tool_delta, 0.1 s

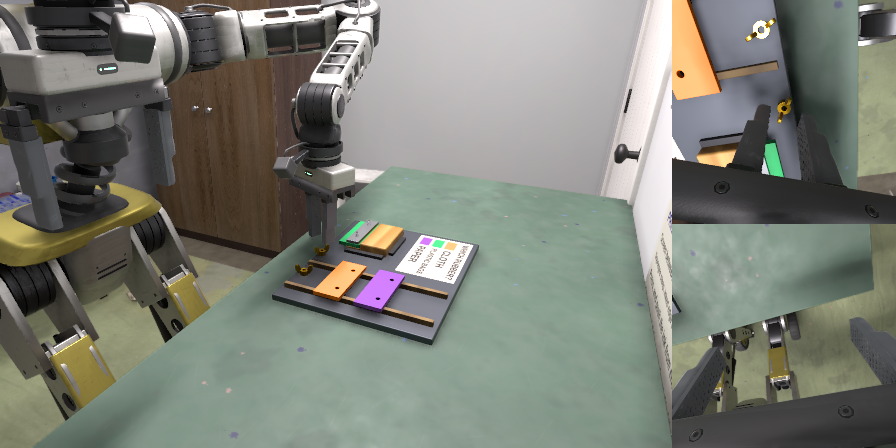R -201 153 413, 0 100 0, -49 0 -87, 110. L -22 344 734, 0 100 0, -65 0 76, 25. Base. Camera 397, 0 41 91, 100 0 0

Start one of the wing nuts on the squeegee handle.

R500500500 L500500503500500501500 B500500500
